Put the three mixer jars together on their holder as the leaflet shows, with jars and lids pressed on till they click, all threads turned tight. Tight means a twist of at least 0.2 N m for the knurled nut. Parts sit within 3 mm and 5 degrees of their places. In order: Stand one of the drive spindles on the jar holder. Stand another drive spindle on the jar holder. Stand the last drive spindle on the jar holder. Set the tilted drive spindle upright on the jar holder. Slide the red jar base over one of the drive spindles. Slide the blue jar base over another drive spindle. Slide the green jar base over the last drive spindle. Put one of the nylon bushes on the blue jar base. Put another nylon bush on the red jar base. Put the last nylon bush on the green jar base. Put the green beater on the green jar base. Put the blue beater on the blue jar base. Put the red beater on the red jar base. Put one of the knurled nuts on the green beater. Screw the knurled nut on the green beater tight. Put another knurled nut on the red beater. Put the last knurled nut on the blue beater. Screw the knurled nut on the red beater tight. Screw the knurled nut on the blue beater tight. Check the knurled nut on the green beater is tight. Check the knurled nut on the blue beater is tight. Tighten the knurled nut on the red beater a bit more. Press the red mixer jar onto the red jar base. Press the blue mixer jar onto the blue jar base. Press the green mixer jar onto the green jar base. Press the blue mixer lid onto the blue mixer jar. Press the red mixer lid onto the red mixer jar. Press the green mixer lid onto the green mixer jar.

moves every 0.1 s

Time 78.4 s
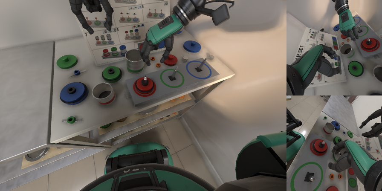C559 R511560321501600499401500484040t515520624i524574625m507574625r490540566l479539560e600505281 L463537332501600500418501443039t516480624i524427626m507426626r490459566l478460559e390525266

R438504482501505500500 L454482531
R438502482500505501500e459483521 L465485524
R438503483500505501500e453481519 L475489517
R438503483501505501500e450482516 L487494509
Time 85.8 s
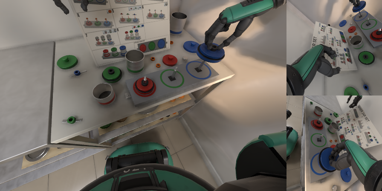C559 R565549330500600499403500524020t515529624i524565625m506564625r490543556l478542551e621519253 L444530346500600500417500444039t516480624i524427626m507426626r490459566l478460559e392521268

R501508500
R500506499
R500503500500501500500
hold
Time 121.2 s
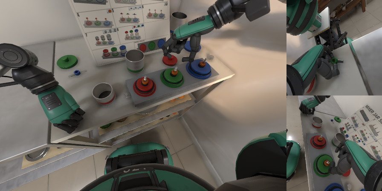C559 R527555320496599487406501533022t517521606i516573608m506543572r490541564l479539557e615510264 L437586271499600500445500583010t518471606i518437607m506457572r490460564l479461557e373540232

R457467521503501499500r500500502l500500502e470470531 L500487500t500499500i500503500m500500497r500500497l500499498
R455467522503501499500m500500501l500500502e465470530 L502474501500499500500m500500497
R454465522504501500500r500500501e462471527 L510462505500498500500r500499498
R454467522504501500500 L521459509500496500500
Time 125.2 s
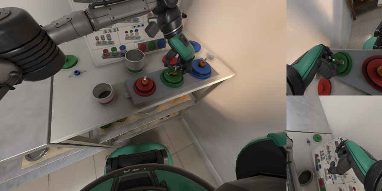C559 R471512349500600500407500536022t517521606i516573608m506543574r490540566l478539560e556485290 L532570317499600499413500550010t517472606i518437608m506456567r490458559l479459554e444526288

hold
R500496500 L500499500500499500500t501499500i500502499r500500501l500500501
R500492500 L500499500500498500500t501500500i500501500r500500501
R500487499 L500499500500498500500t500501500i500499500r500500499l500500499
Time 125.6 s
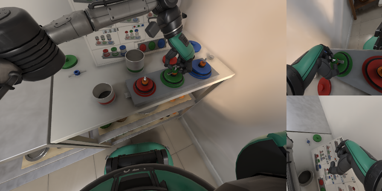C559 R471511349500600500407500536022t517521606i516573608m506543574r490540566l478539560e556485290 L532569317499600499413500548010t517472606i518437608m506456567r490458560l479460554e443526288

R500485499 Lt499502500i500499500r500500499l500500499
R499486499 L500500499t499502500i500498500
R500489500 L500498499t499503500i500498500
R500494500 L500486500t499506500i499493499m500500501r500500501l500500501
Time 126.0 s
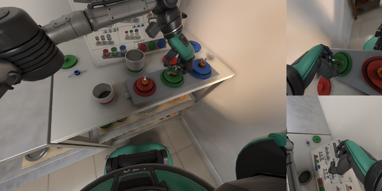C559 R471505349500600500407500536022t517521606i516573608m506543574r490540566l478539560e553483290 L532569317499600499412500548014t516474606i518434608m506456567r490458559l478460554e443526288

L499474500t500504500i499493499m500500504r500502503l500500502e499482499
R500499499 L492472497i499495500m500500505r500501505l500500503e492480499
L481477494m500500505r500501505l500500503
L465486491r500500502
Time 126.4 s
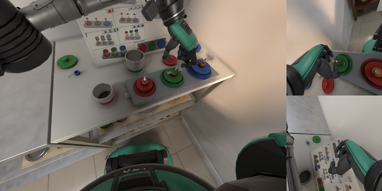C559 R471505349500600500407500536022t517521606i516573608m506543574r490540566l478539560e553483290 L528559316499600499412499548022t516478606i517427608m506456572r490460564l478460557e439519288

L450495488r500500502l500500502
L441499485m500500501l501501502e441502487
L437500484e440501481
L436499483e443503476
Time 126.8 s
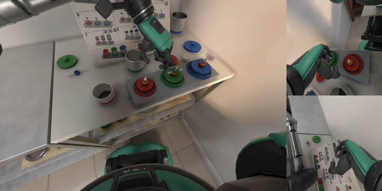C559 R471505349500600500407500536022t517521606i516573608m506543574r490540566l478539560e553483289 L505558311499600500412500547022t516478606i517427608m506456574r491460566l479460559e416520283

L436499483e447505472
L436500484e450505468
R498502499 L435500484e453505464
R490509496 L435500484e457505461
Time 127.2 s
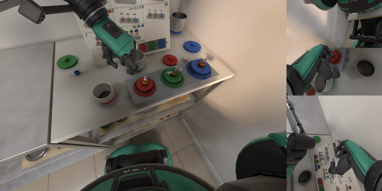C559 R470505349500600500407500536022t517521606i516573608m506543574r490540566l478539560e553483290 L478557304499600500412499547022t516478606i517427608m506456574r491460566l479461559e394522270

R481519491e497500500 L436499484499501500500e462504458
R470531486e494501501 L436500484e466503456
R462538482e489503502 L435499484500500500500e471502455
R458544480e483507504 L435500484e475502455
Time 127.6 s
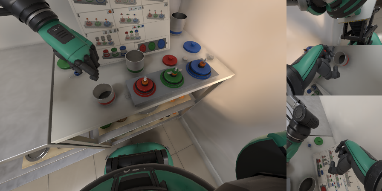C559 R459517344500600500407500536022t517521606i516573608m506543574r490540566l478539560e550485290 L451557298500600500412500548022t516478606i517427608m506456574r491460566l479461559e378524251

R457545481e479508503 L435500484e480501456
R457544481 L436500485
R458544480 L436500485
R459545480 L435500484
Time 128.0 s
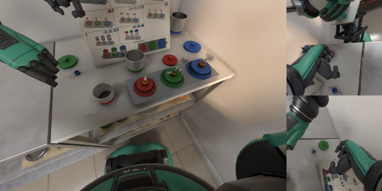C559 R441536335500600500407500535022t517521606i516573608m506543574r490540566l478539560e540489292 L424557291500600500412500548022t516478606i517427608m506456574r491460566l479461559e371524233

R462547482e472524506 L435500484
R467551485e477536511 L438500485500501501500
R473555488e481544512 L444500487
R481556492e486546511 L456500490
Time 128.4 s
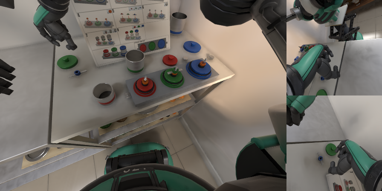C559 R426558329500600500406500535022t517521606i516573608m506543574r490540566l478539560e529503295 L399557285500600500412500548022t516478606i517427608m506456574r491460566l479461559e369524221

R488553495e492546509 L468500492
R494541498e496536506 L483499496
R498528499e499525503 L494499499
R501517500e500517502 L500499500500500500500
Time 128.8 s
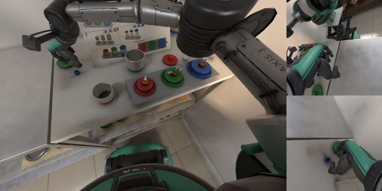C559 R423575327500600500406500535022t517521606i516573608m506543574r490540566l478539560e527518298 L390557283500600500412500548022t516478606i517427608m506456574r491460566l479461559e369524218

R501509500e501511501
R501504500e500506501
hold
L500500500
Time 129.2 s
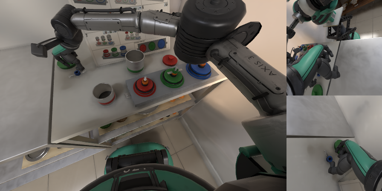C559 R423579327500600500406500535022t517521606i516573608m506543574r490540566l478539560e527521298 L390557283500600500412500548022t516478606i517427608m506456574r491460566l479461559e369524218

hold
hold
hold
R502508498500502499500e502507501
R504516497500503499500e504514502
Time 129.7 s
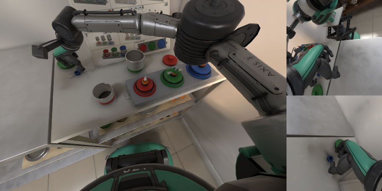C559 R423581327500600500407500537022t517521606i516573608m506543574r490540566l478539560e528522298 L390557283500600500412500548022t516478606i517427608m506456574r491460566l479461559e369524218

R503518497e505516501
R502514499500501500500e502512500
R500508499e500507500
hold
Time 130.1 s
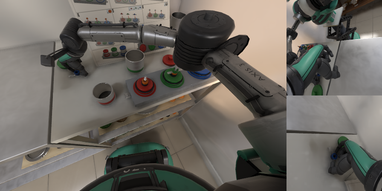C559 R424586326500600500408500538022t517521606i517572608m506543574r490540566l478539560e528527299 L390557283500600500412500548022t516478606i517427608m506456574r491460566l479461559e369524218

hold
hold
R500500500500499500500t500503500i500497499
R499500499500498501500t501505500i501495500e501507499
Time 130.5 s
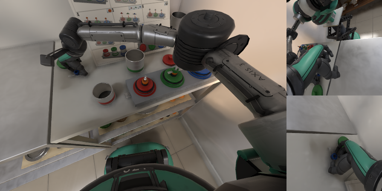C559 R424586326500600500407500537020t517522606i517571608m506543574r490540566l478539560e528527299 L390557283500600500412500548022t516478606i517427608m506456574r491460566l479461559e369524218

Ri501495500
Ri500495500
Rt500502500i500495500
Rt500502500i501495500
